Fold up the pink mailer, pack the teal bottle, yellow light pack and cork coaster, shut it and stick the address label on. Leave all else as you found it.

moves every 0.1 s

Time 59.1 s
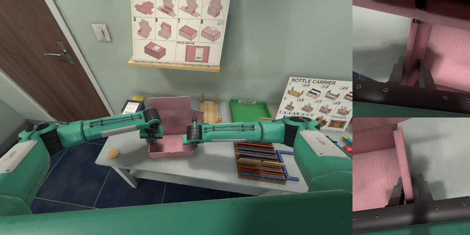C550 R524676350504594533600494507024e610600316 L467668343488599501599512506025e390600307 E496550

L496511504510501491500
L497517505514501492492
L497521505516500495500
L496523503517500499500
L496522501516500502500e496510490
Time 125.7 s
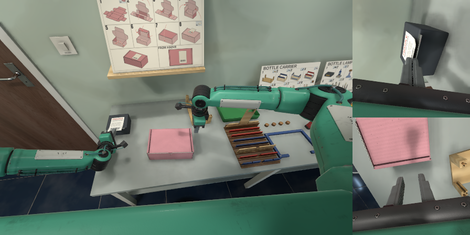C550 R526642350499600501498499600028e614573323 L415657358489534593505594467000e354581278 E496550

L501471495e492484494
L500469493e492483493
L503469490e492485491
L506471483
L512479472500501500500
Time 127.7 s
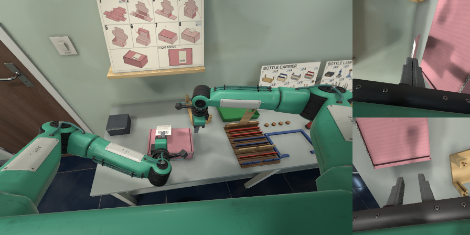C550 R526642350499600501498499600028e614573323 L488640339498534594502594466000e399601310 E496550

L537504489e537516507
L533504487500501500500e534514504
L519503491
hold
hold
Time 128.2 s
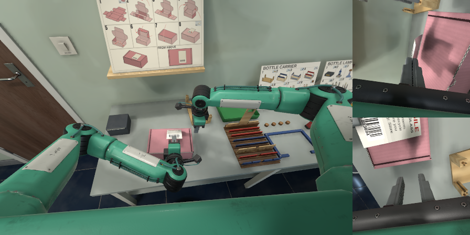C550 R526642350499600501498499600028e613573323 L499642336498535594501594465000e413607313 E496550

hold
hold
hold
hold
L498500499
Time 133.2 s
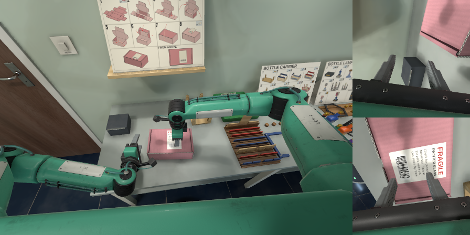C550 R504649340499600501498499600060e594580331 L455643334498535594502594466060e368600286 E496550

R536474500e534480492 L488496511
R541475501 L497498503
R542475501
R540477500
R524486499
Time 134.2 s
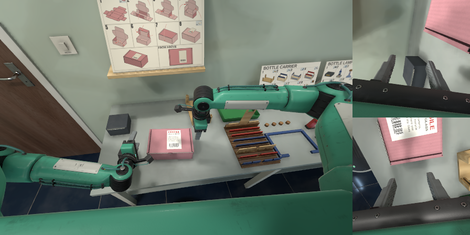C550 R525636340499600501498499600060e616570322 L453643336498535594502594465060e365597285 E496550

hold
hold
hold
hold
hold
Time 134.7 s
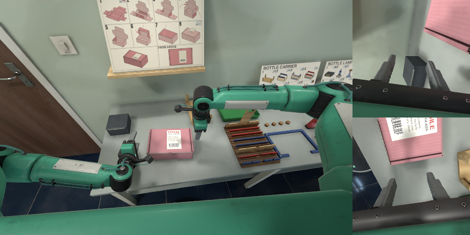C550 R525636340499600501498499600060e616570322 L453643336498535594502594465060e365597285 E496550

hold
hold
hold
hold
hold
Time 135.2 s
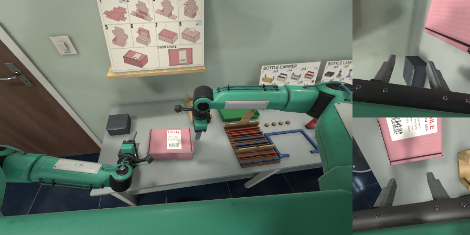C550 R525636340499600501498499600060e616570322 L453643336498535594502594465060e365597285 E496550

done
